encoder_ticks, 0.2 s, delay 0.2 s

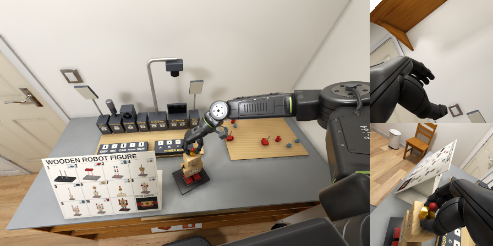R joints 90 49 -115 104 123 -41 -43, 425 -113 1083, -25 4 -97, 18 98 0, 18, tips 12 24 104, 20 55 105, 5 54 105, -9 35 48, -18 34 44. L joints 142 110 -116 137 48 -39 54, 461 362 1430, 78 -19 -59, -62 -13 -77, 50, tips 13 -8 104, 17 -71 106, 3 -70 105, -11 -71 102, -23 -72 92. Torso joints 930. Base. Head -12 48. Camera 130 -16 1598, 65 -14 -74, -21 -98 0
3067,2602,739,3228,3448,1578,1561,18,12,24,104,20,55,105,5,54,105,-9,35,48,-18,34,44,3664,3300,728,3607,2594,1601,2666,50,13,-8,104,17,-71,106,3,-70,105,-11,-71,102,-23,-72,92,930,0,0,2048,1907,2594

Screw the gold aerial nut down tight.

3152,2662,608,3400,2905,1799,2361,3,14,37,101,19,50,104,5,48,103,-8,34,48,-18,34,44,3665,3298,726,3606,2591,1600,2668,50,12,-8,104,18,-71,106,3,-70,105,-11,-71,102,-23,-72,92,930,0,0,2048,1907,2594
